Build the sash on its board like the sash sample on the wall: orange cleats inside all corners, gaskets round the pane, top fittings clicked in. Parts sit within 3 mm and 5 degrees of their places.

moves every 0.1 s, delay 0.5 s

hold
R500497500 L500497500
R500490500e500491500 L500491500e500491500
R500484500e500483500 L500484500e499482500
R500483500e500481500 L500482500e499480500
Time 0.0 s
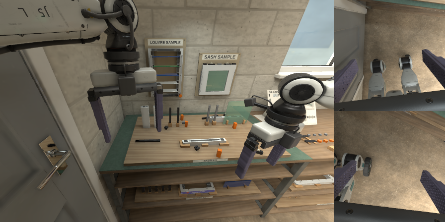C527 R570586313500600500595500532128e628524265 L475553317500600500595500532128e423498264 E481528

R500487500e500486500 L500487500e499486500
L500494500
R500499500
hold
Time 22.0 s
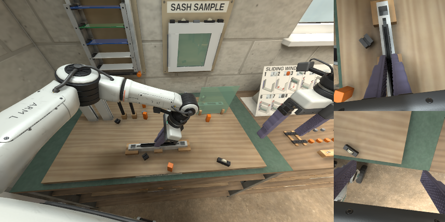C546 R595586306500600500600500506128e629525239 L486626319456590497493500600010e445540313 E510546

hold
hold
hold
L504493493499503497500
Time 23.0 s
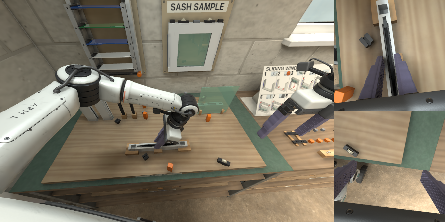C546 R595586306500600500600500506128e629525239 L487625318458591497495501600020e444540313 E510546

L512494480499509490500
L506498490499504495500
L502500497
L500500500500500500500
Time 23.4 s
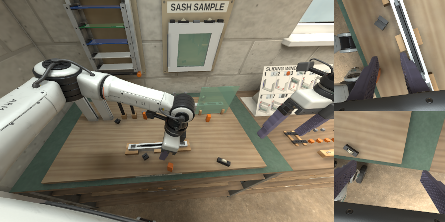C546 R595586306500600500600500506128e629525239 L496619303483598500519503598042e434537313 E510546

hold
hold
L500509501499501500500
L500518501
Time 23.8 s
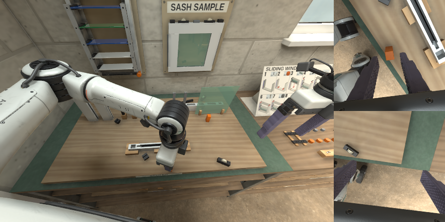C546 R595586306500600500600500506128e629525239 L501616294500600501534499594042e430538313 E510546

L500521501499501500500
L501520501500502500500
L500517500
L500512500500500500500
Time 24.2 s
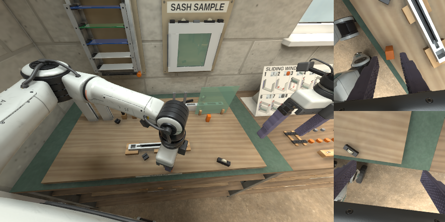C546 R595586306500600500600500506128e629525239 L501616294500600501534499594042e430538313 E510546

L500506500
hold
L500500500
L500500500500500500460
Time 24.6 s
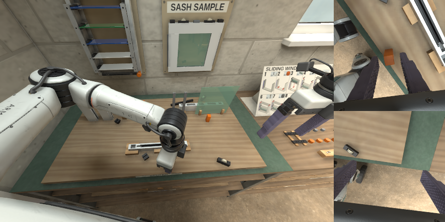C546 R595586306500600500600500506128e629525239 L502624294500600500536501593042e430543313 E510546

L500500500500500500460
L500500500500500500460
hold
L500500500500500500468
hold
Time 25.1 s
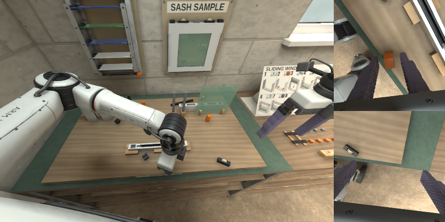C546 R595586306500600500600500506128e629525239 L502628294500600499536501593042e431545312 E510546

hold
hold
hold
hold
L501491503500499500500
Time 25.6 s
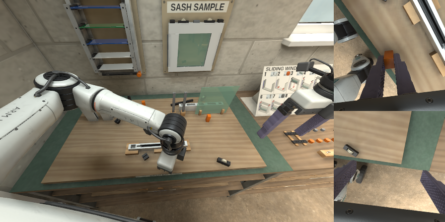C546 R595586306500600500600500506128e629525239 L502628294500600499536501593018e431545312 E510546

L504482508500497500500
L510481519500491500500
L517484529500486500500
L521486535500484500500
L522488537501483500500
L522492537501483500500
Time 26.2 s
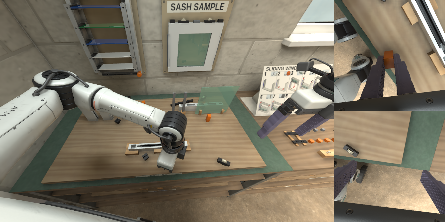C546 R595586306500600500600500506128e629525239 L502625295500600500535500594018e431544312 E510546

L520497535501484500500
L514502524501489499500
L507505512501495499500
L502504505
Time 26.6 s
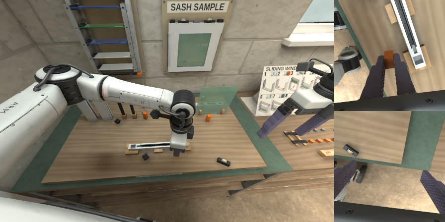C546 R595586306500600500600500506128e629525239 L510618308500600499514501599018e435540313 E510546

hold
hold
hold
L500502499
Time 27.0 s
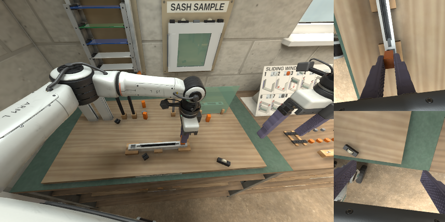C546 R595586306500600500600500506128e629525239 L517617320500600499494501600018e443540313 E510546

L500504499501499501500
L500505499
L500505499
L500505500
L500506500
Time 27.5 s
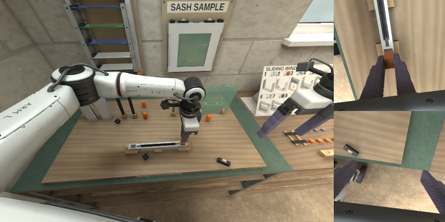C546 R595586306500600500600500506128e629525239 L517618321500600500494500600018e443541313 E510546

L500506500
L500506500
L500505500
L500505500
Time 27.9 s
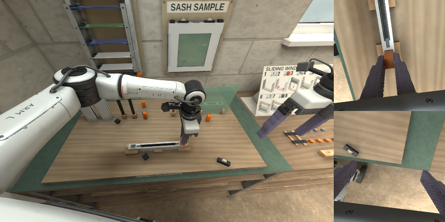C546 R595586306500600500600500506128e629525239 L517620321499600501493499600018e444542313 E510546

L500506500
L500506500
L500505500500500500510
L500502500500500500509
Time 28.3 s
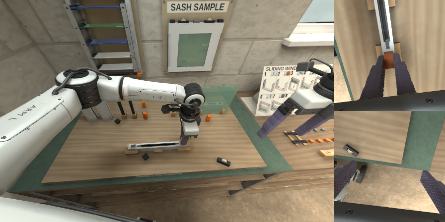C546 R595586306500600500600500506128e629525239 L517623321499600501493499600018e444543313 E510546

hold
hold
hold
hold
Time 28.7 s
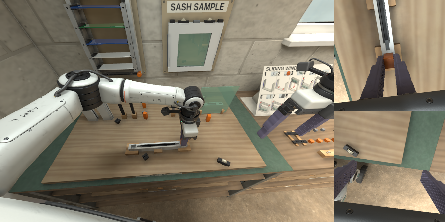C546 R595586306500600500600500506128e629525239 L517625321499600501493499600018e444544312 E510546

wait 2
L499487501500501500500e497490501
L496474505501503500500e495482502
L488470515502509500500
L479474526502516501518
L471485536503521502500
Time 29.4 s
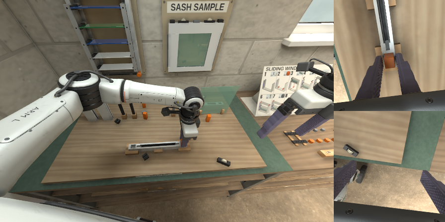C546 R595586306500600500600500506128e629525239 L517626321499600501493499600027e444545312 E510546

L466495542505525502500
L464500545505527503500
L464502545505527504500
L465502545505527504500
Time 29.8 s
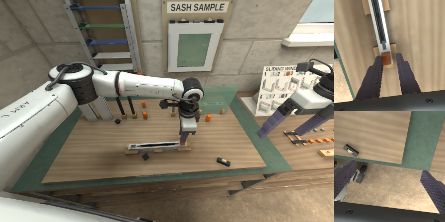C546 R595587306500600500600500506128e629525239 L515617324499600502500498600027e441539313 E510546

L465501545505527504500
L464501545505527505500
L464502545505527506500
L465502545505526506500
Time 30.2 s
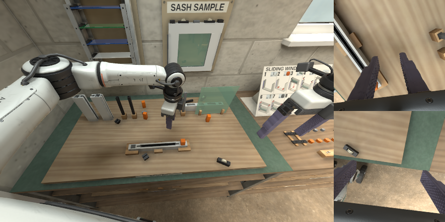C546 R595587306500600500600500506128e629525239 L501613342498600509536492593045e431536313 E510546

L465502545505526507500
L464503544505527507500
L466503542504526507500
L473502534504520506500
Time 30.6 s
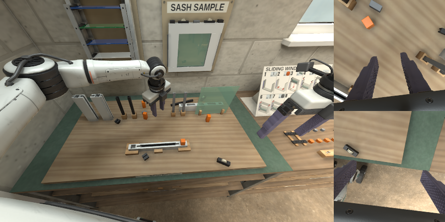C546 R595587306500600500600500506128e629525239 L485614362497598517570490570045e423536312 E510546

L484501523503513505500
L492500511502507503500
L498500503
hold
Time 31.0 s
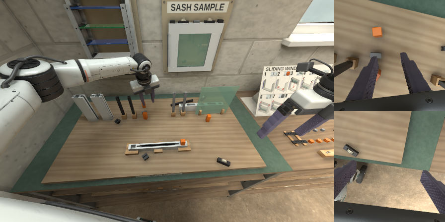C546 R595587306500600500600500506128e629525239 L469615382497597525593494536045e420537311 E510546

hold
hold
L502500493498492497500
L504500486496482494500
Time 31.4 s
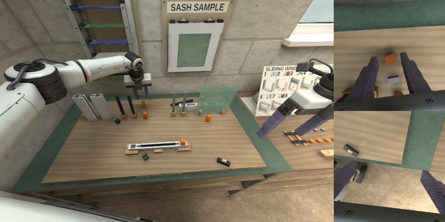C546 R595587306500600500600500506128e629525239 L460615392496596529599500515045e421539311 E510546

L505501479494474492500
L506501473492468492500
L507501471491465492500
L507501471491465493500
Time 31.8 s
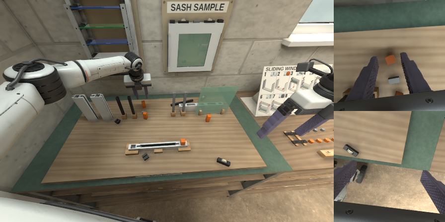C546 R595587306500600500600500506128e629525239 L460616392496596529599499516045e421539311 E510546

L506501471490464494500
L506501472490465495500
L505501478492473497500
L504500485495481499500
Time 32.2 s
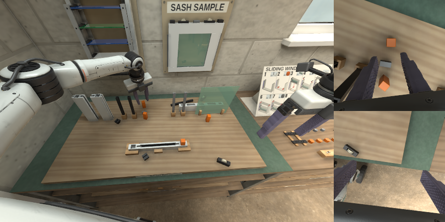C546 R595587306500600500600500506128e629525239 L463616382497598518582492556045e420538311 E510546

L502500493497490500500e500496499
L501500498
hold
hold
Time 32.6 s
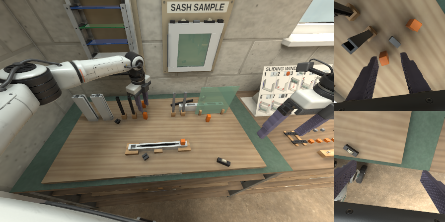C546 R595587306500600500600500506128e629525239 L465616370500600503543497590045e418539311 E510546

L499509501
L499518500
L499521500501500500500
L500520500
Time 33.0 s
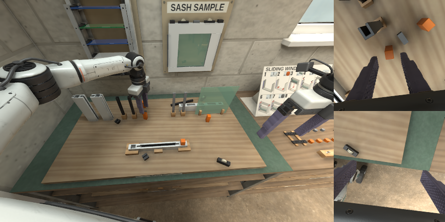C546 R595587306500600500600500506128e629525239 L466616367500600500531500595045e418538311 E510546

L500516500
L500512500
L500507500
hold
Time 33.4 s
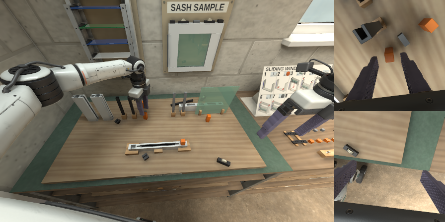C546 R595587306500600500600500506128e629525239 L466621367500600500531500595045e418540311 E510546

hold
L500499500500500499460
L500499500500500499460
L499500500500500500460
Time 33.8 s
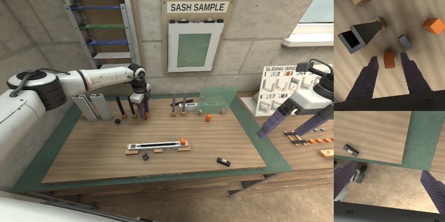C546 R595587306500600500600500506128e629525239 L466628367500600500531500595045e419543311 E510546

hold
hold
L500500500500500500470
hold
hold
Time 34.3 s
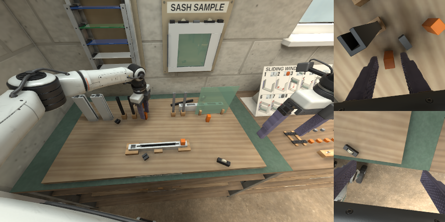C546 R595587306500600500600500506128e629525239 L466628367501600500531499595045e419544310 E510546

hold
hold
hold
hold
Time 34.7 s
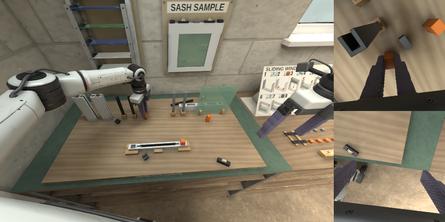C546 R595587306500600500600500506128e629525239 L466628367500600500531499595018e419544310 E510546

L500489498500499500500
L499479493500498500500
L496479477500495500500
L494484459499491500500
L491488449499489500500
L490490444499488500500
L491491442499488500500
L491493443498488500500e471493483
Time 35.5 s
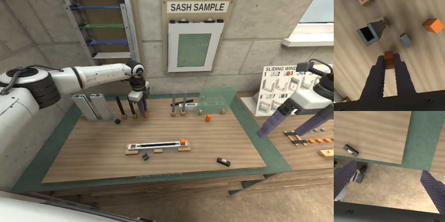C546 R595587306500600500600500506128e629525239 L466622364500600501528499596018e416541310 E510546

L491496445498488500500
L492500450498489500500
L495506467499493501500
L497511484499497501500
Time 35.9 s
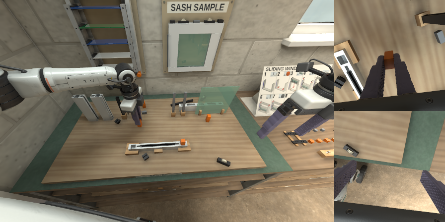C546 R595587306500600500600500506128e629525239 L462617342500600502512498599018e400537304 E510546

L499509494499499500500
hold
hold
hold
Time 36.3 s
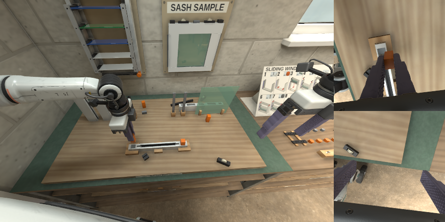C546 R595587306500600500600500506128e629525239 L458616320500600501496499600018e389536296 E510546

hold
L501502500500499500500
L501504500
L501505500
L500505500
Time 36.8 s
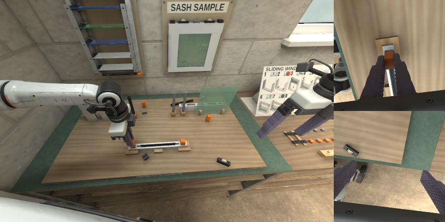C546 R595587306500600500600500506128e629525239 L458618317500600500494500600018e387537295 E510546

L500505500
L500506500
L500506500
L500506500
L500505500
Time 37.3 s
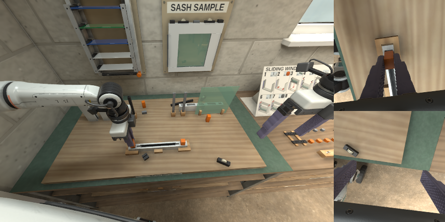C546 R595587306500600500600500506128e629525239 L458620317500600500493500600018e388538295 E510546

L500506500
L500506500
L500505500500500500510
L500503500
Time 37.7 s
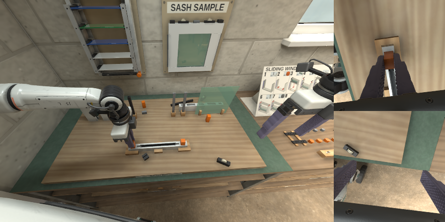C546 R595587306500600500600500506128e629525239 L458622317500600500493500600018e388539295 E510546

hold
hold
hold
hold
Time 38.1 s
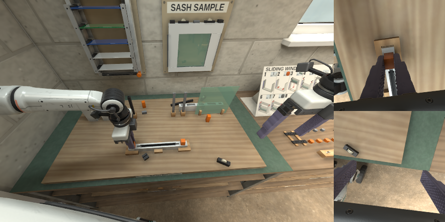C546 R595587306500600500600500506128e629525239 L458625317500600500493500600018e388540295 E510546

L497488502
L492475506500500500522
L480469513499500501500
L470469520499500502500
L463472525500500503500e486486486
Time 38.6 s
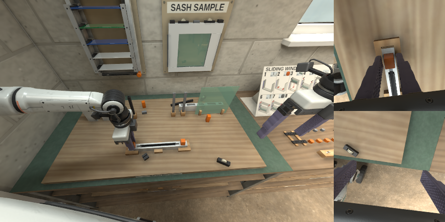C546 R595587306500600500600500506128e629525239 L458626317500600500493500600028e389540296 E510546

L460474527500500503500e488487487
L459475528500500503500
L459475528500500503500
L459474528500500503500
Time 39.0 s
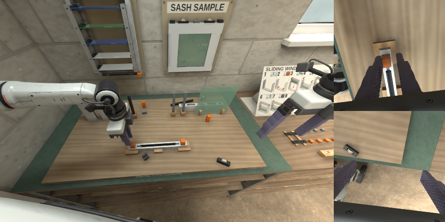C546 R595587306500600500600500506128e629525239 L454617320499600500493500600031e385537293 E510546

L459475528500500503500
L459475528500500503500
L459475528500500503500
L458477529500501504500
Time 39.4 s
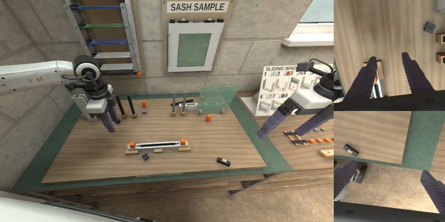C546 R595586306500600500600500506128e629525239 L437604332496600500493500600050e379531287 E510546

L458480529500501504500
L457486531501500504500e510491510
L457492530501500504500
L465496524
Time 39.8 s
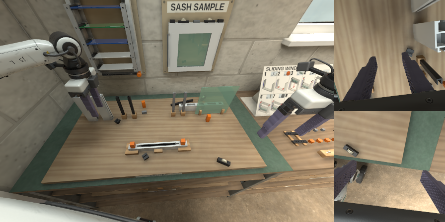C546 R595586306500600500600500506128e629525239 L418593344492600499493500600050e378529285 E510546

L477499517500500502500
L488500509
hold
L500500501501500501500
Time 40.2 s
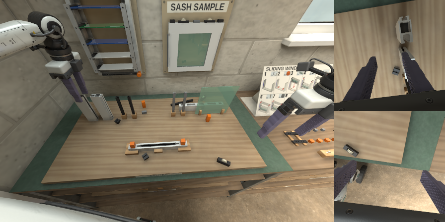C546 R595586306500600500600500506128e629525239 L399584357488599499494501600050e381526288 E510546

hold
hold
hold
L500512500
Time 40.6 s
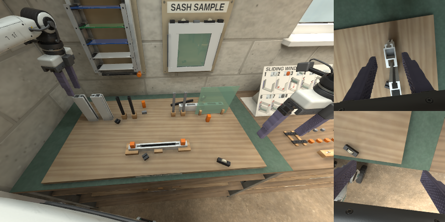C546 R595587306500600500600500506128e629525239 L388583365486599498494501600050e386525292 E510546

L500524500
L500529500
L500527500
L500522500
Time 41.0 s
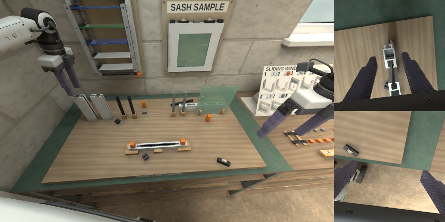C546 R595586306500600500600500506128e629525239 L388583365485599499494500600050e385525292 E510546

L500517500
L500509500501500501500
hold
L500499500500500500500
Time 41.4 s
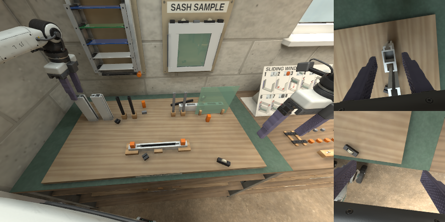C546 R595586306500600500600500506128e629525239 L388591365485599499494500600050e385528292 E510546

L500499500500500499460
L501500500500500500460
L500500500500500500460
L500500500500500500460
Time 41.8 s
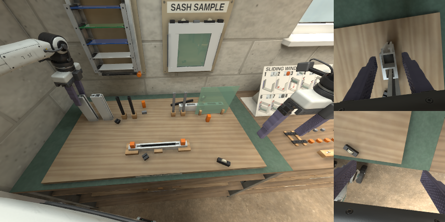C546 R595586306500600500600500506128e629525239 L388599365485599499494500600050e384531292 E510546

hold
hold
hold
hold
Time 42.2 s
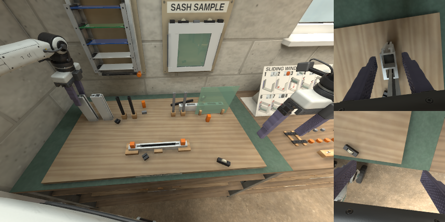C546 R595586306500600500600500506128e629525239 L388599365485599499494500600041e384531292 E510546

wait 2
L500488500
L500474500
L503459499
L506449497
L508444495
L509443494
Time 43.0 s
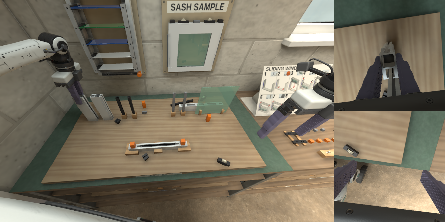C546 R595586306500600500600500506128e629525239 L388599365485599499494500600025e384531292 E510546

L510443494e510474502
L511445493e511473500
L518455488e508474497
L525469483e503476492
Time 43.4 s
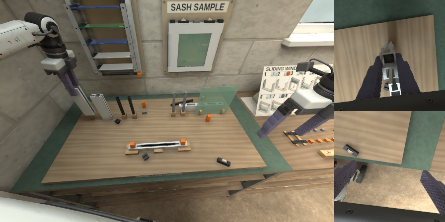C546 R595586306500600500600500506128e629525239 L390583364485599500494500600025e385525291 E510546

L534491478e496480487
L542511473e491488485
L544521469e491498490
L545523469e494503495
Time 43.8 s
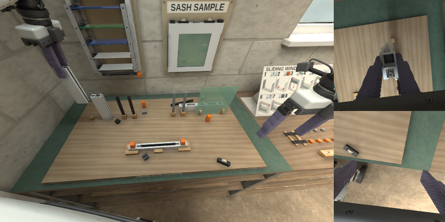C546 R595587306500600500600500506128e629525239 L394558361485599500494499600025e389515292 E510546

L545523470e498503500
L546523471e502502503
L546523470e506501506
L546523470e509500509
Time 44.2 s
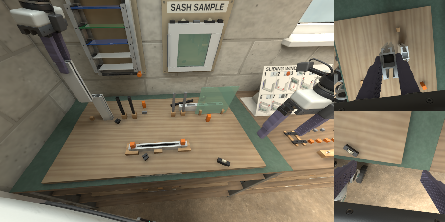C546 R595587306500600500600500506128e629525239 L408552352484599500494499600025e387506287 E510546

L546523471e513498512
L546523471e517497514
L544523471e521497515
L540523474
